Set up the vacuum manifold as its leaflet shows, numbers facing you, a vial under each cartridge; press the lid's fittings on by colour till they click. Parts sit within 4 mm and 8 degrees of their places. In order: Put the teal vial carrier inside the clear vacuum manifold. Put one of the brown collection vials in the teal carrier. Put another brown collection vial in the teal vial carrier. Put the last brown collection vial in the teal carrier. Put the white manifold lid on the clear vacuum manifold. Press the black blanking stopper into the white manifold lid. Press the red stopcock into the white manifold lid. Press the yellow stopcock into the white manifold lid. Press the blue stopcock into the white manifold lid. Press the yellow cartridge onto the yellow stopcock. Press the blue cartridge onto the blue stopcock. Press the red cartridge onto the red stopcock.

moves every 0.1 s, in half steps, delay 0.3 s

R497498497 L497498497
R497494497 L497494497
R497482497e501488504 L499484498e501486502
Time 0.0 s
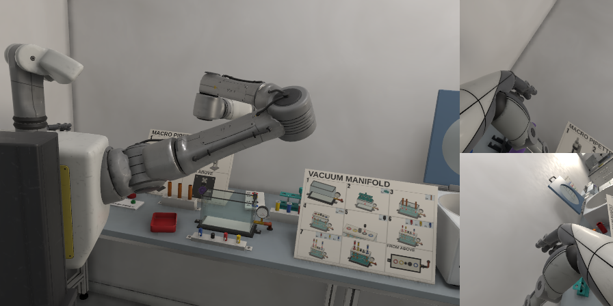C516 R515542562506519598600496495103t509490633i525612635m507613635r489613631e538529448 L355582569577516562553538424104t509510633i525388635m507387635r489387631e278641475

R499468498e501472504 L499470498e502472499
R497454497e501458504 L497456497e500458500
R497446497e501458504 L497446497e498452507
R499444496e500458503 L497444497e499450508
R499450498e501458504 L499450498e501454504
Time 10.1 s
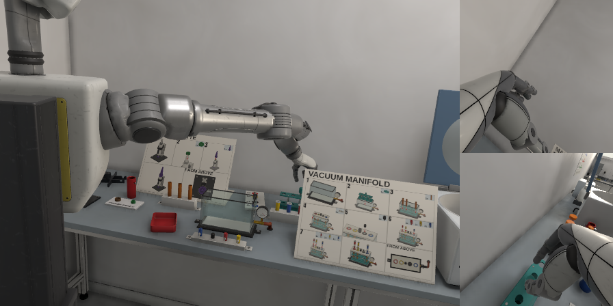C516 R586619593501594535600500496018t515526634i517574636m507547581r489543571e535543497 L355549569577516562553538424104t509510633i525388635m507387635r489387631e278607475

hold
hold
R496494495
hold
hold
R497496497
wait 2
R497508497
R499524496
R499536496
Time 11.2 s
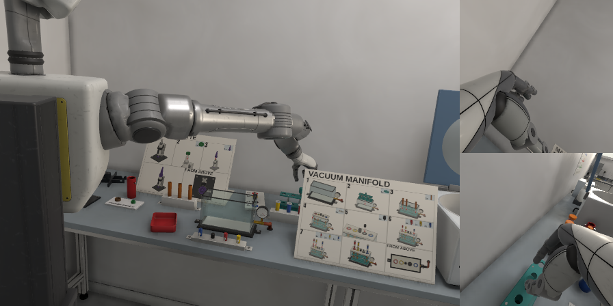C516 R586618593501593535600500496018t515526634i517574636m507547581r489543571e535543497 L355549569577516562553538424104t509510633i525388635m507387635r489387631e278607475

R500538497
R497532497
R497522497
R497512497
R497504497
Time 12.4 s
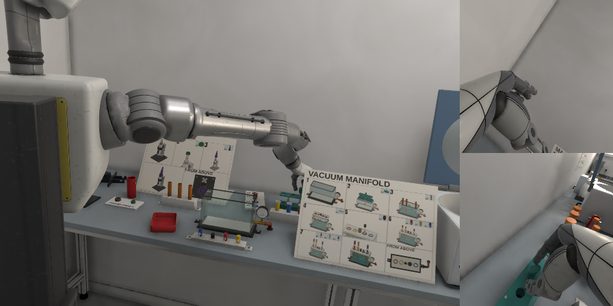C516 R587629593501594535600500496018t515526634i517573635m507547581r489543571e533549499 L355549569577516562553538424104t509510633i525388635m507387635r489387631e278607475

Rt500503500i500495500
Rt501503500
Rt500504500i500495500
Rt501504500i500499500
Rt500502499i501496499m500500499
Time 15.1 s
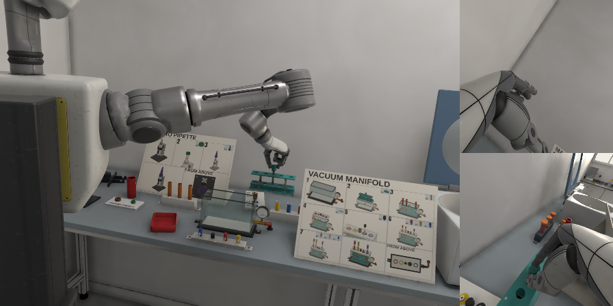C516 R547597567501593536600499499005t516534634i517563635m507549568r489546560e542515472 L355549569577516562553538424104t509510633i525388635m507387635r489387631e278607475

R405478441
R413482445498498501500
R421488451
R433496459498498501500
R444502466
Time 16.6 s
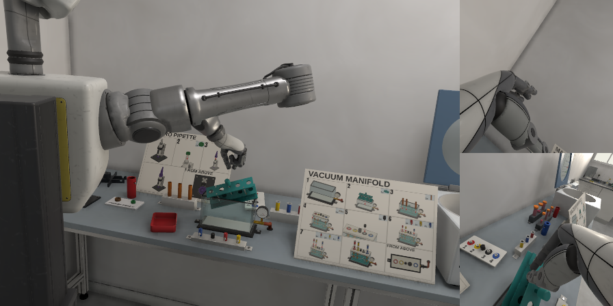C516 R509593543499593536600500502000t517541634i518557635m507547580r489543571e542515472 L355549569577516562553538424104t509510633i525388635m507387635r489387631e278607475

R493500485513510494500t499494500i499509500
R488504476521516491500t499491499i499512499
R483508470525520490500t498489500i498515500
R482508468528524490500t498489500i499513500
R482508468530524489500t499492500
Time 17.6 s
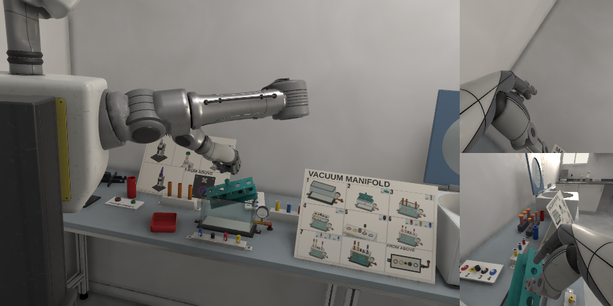C516 R505595535520578559597492477018t515527634i516575636m507547580r489543571e540526484 L355549569577516562553538424104t509510633i525388635m507387635r489387631e278607475

R491504479515514493500e431444605
R492506478516516492500e422456610
R494510484514514491500e436484589
R498516491508510494500e459504557
R503520500e477506532
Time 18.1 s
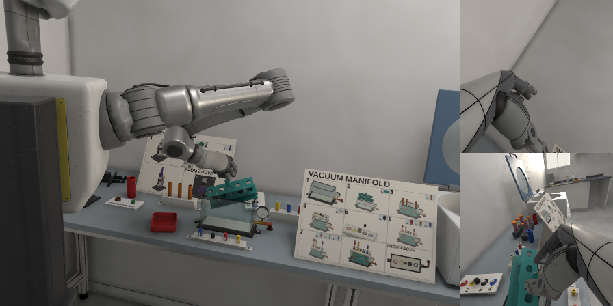C516 R503597532530568567594492466018t515526634i516575636m507547580r489543571e527517507 L355549569577516562553538424104t509510633i525388635m507387635r489387631e278607475

R508520506e484502518
R508518509e489494515
R505516509e490494513
R504512507
R501508504
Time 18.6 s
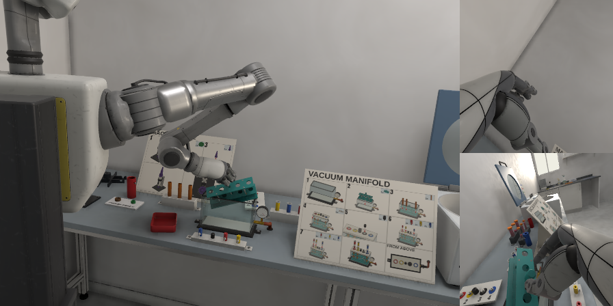C516 R504602532536563569592491461018t515526634i516575636m507547580r489543571e520517515 L355549569577516562553538424104t509510633i525388635m507387635r489387631e278607475

R501504502
hold
hold
hold
hold
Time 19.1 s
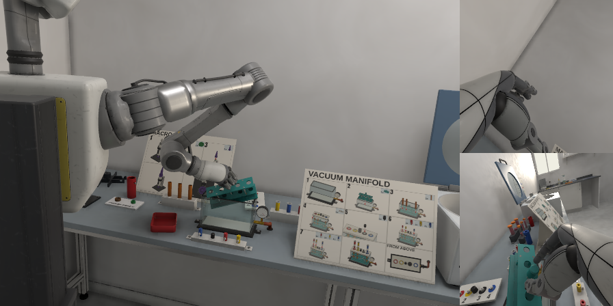C516 R505604534536563568591491461018t515526634i516575636m507547580r489543571e519518516 L355549569577516562553538424104t509510633i525388635m507387635r489387631e278607475

hold
R499500498
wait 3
Rt501504500i500496500
R500500497t501506500i500493500
Rt501506500i500493500
Rt501505500i501493499
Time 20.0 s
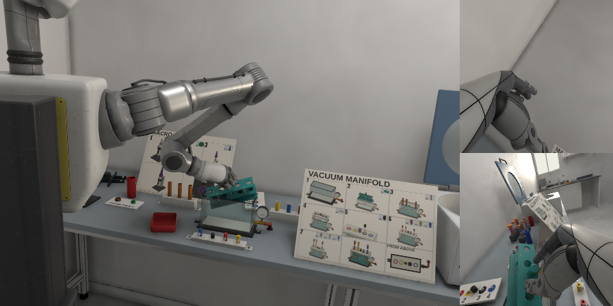C516 R505605534536564568591491461017t515527634i516575636m507547580r489543571e519518516 L355549569577516562553538424104t509510633i525388635m507387635r489387631e278607475

Rt501504500i501493500
Rt501504500i501494500
Rt500499500i500497500
Rt500505499i500495498
Rt501512496i501489495m500500497r500500497
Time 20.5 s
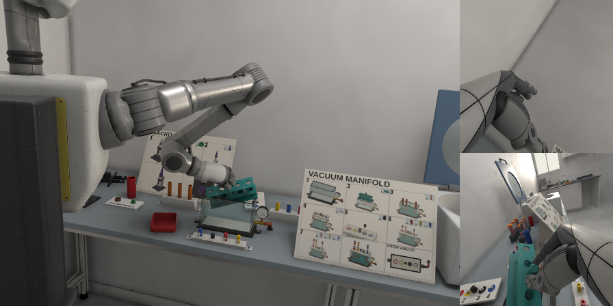C516 R505605533536564568591491461006t516534635i517565636m507547580r489543571e519518516 L355549569577516562553538424104t509510633i525388635m507387635r489387631e278607475

Rt502518494i503485494
Rt501517495m500500496r500500497
Rt501516495m500500497r500500497
Rt501516495m500500497r500500497
Rt501516495m500500497r500500497
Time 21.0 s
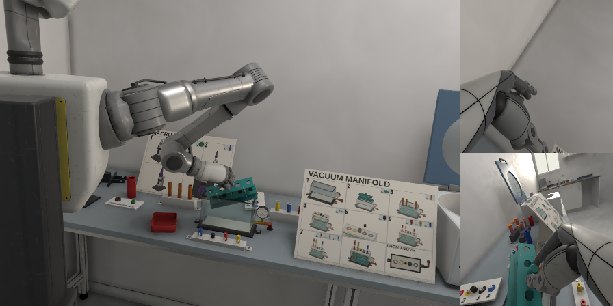C516 R505605534536564568591491461004t516535634i518563635m507547576r489543568e519518516 L355549569577516562553538424104t509510633i525388635m507387635r489387631e278607475

Rt501516495m500500497r500501497
Rt501516495m500500497r500501497
Rt501516495m500500497r500501497
Rt501516495m500500497
R500496497t501516495m500501497r500501498
R500494500498502504500t502516495
R500488503494504505500t502516495r500502499
R499484506491506508500
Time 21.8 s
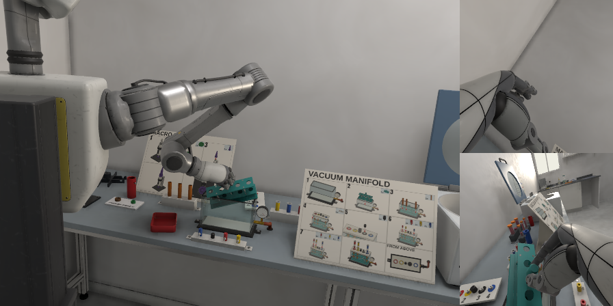C516 R505605534536564568591491461004t516535634i518563635m507547570r489544562e519518516 L355549569577516562553538424104t509510633i525388635m507387635r489387631e278607475

R500480510489506509500
R501476514485508513500
R503472516481510515500
R503470516480512516500
R503472516478512518500
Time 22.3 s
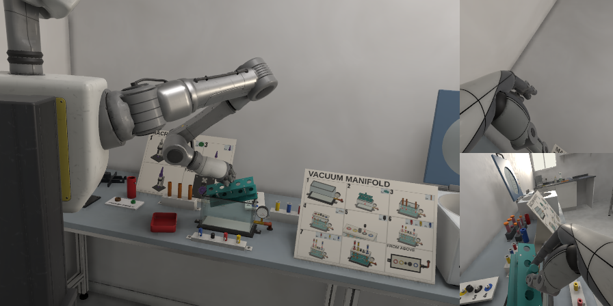C516 R506602535535570562590493457004t516535634i518563635m507548568r489547560e523511510 L355549569577516562553538424104t509510633i525388635m507387635r489387631e278607475

R504476517478514518500
R505478519478514518500
R506482516478512518500
R507484515480510516500
R507488512481510515500
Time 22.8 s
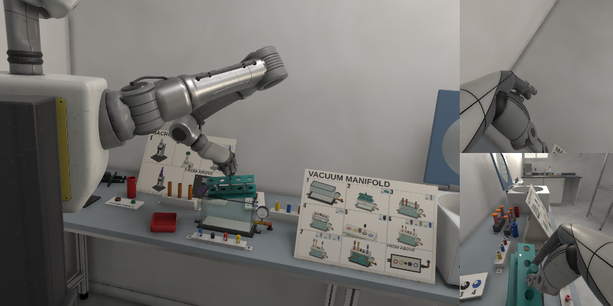C516 R506597539529585543585498448004t516535634i518563635m507548568r489547560e527504500 L355549569577516562553538424104t509510633i525388635m507387635r489387631e278607475

R506490511483510514500
R505492506485510513500
R504494505488508510500
R503494503492504506500
R501496502495502504500
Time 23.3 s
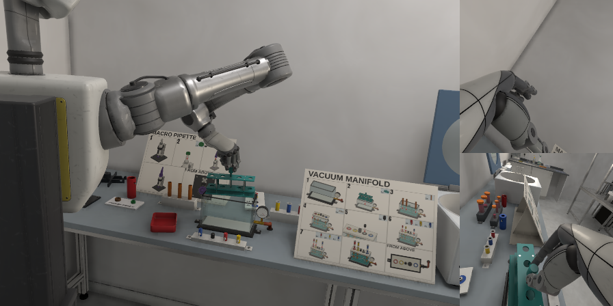C516 R508595543520595525580499440004t516535634i518563635m507548568r489547560e529504497 L355549569577516562553538424104t509510633i525388635m507387635r489387631e278607475

hold
hold
R499496498500500500500
hold
hold
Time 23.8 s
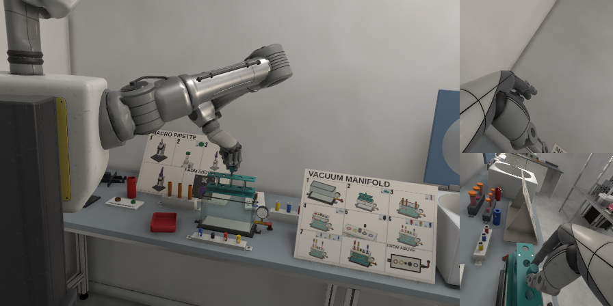C516 R509594543516597519578499437004t516535634i518563635m507548568r489547560e529504497 L355549569577516562553538424104t509510633i525388635m507387635r489387631e278607475

R497502497500502500500
R496506495501504502500
R495508497500506503500
R496508495500506503500
R497510497500504500500
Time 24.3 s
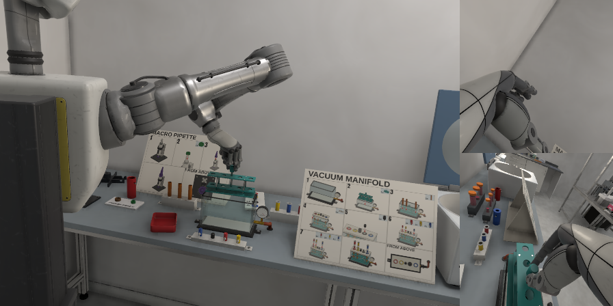C516 R509595543516597518577499437004t516535634i518563635m507548568r489547560e529504498 L355549569577516562553538424104t509510633i525388635m507387635r489387631e278607475

R497512497
R497512497
R497510497e492500512
R499506498
hold
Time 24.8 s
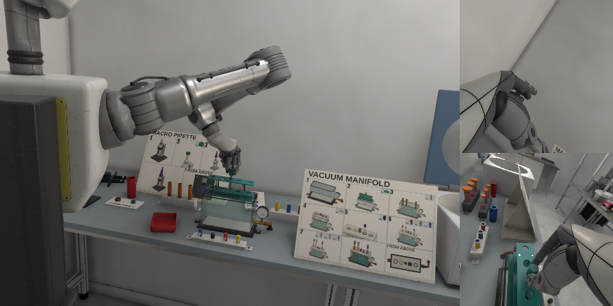C516 R508598543515597518575500434004t516535634i518563635m507548568r489547560e528506499 L355549569577516562553538424104t509510633i525388635m507387635r489387631e278607475

R497496497
hold
hold
hold
R499516498
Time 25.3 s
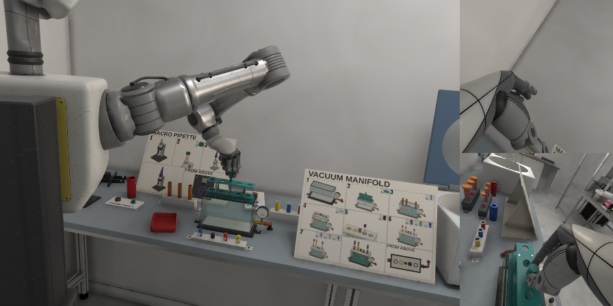C516 R508600543515597518575500434004t516535634i518563635m507548568r489547560e528505500 L355549569577516562553538424104t509510633i525388635m507387635r489387631e278607475

R499536498
R499554498
R499562498
R499566496
R498564494
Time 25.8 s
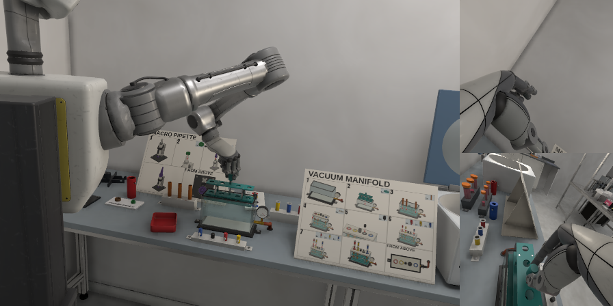C516 R508605543515597517575500434004t516535634i518563635m507548568r489547560e526508503 L355549569577516562553538424104t509510633i525388635m507387635r489387631e278607475

R499554496
R497546497t504516495i501486495m500501499e484524528
R497532497
R497522497t504516495
R497510497t504516495
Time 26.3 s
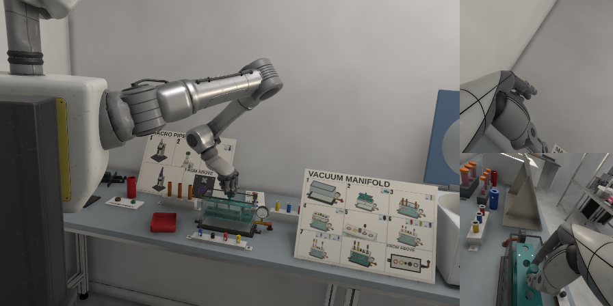C516 R508622543515597517575500434004t516535634i518563635m507548568r489547560e524516510 L355549569577516562553538424104t509510633i525388635m507387635r489387631e278607475

hold
hold
R499496498
Rt503512497i501489497
R499498498t501504499i500496499
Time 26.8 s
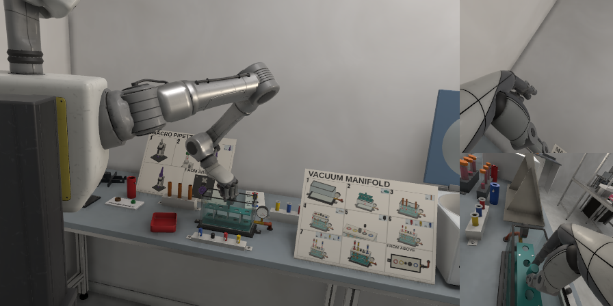C516 R508626543515597518575500434005t516535634i517564635m507549567r489547560e523517512 L355549569577516562553538424104t509510633i525388635m507387635r489387631e278607474

Rt500499500i500500499
Ri500501500
hold
Rt500499500i500501500
Rt500497500i500503500
hold
Rm500500501r500499501
Rt500501500i499502500m500499505r500498505
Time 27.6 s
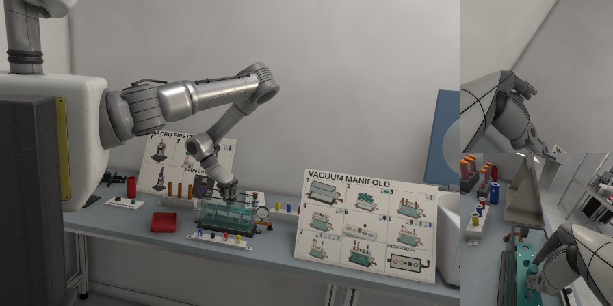C516 R508626543515597518575500434008t516533634i517566635m507549567r489547560e523517512 L355549569577516562553538424104t509510633i525388635m507387635r489387631e278607474

R499494498t500501500r500499506
R499480498m499499508r500499506
R499464498m499500503r500499506
R494446499500498500500m500500502
R485436507502494499500m500500502r500499503
